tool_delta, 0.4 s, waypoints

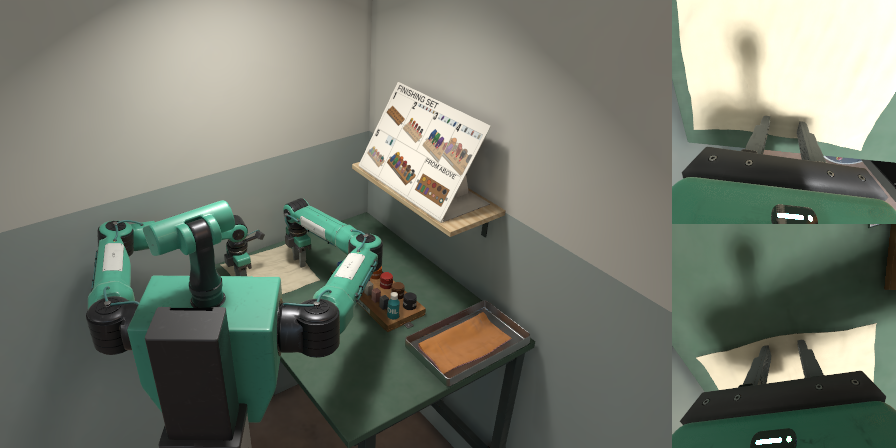R -143 1307 1807, 0 100 0, 49 0 -87, 40. L -337 1307 1698, 1 100 0, 49 0 -87, 40. Base. Camera 1321, -1 54 84, 100 1 0

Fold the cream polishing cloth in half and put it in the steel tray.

R500499504500500499492 L500500504500500500492 B500500501
